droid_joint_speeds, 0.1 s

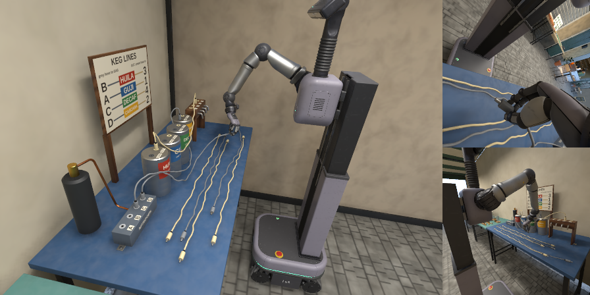R joints 123 15 12 99 12 -42 -154, 430 -100 136, 22 5 -97, -71 69 -13, 9, tips 11 27 105, 21 48 106, 5 48 105, -9 36 46. Torso joints 809. Base. Camera 305 1144 726, 13 -87 -48, -98 -17 5

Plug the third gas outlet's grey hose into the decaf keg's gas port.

[0.41, 0.14, 0.29, 0.43, 0.23, 0.71, 0.11, 1.00, 0.000, 0.000, 0.000, 0.000, 0.000, 0.000, 0.000, 0.000, 0.000, 0.000, 0.000, 0.000, 0.000, 0.000, 0.000, 0.00]
